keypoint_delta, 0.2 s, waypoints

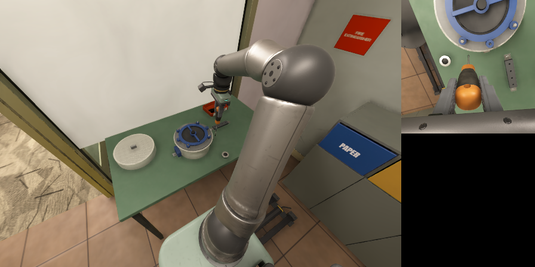R 87 455 569, -1 100 0, -32 0 95, 31. Base. Camera 723, 0 73 68, 100 0 0

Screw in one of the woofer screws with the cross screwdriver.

R496469501505500511499500489 B500500500
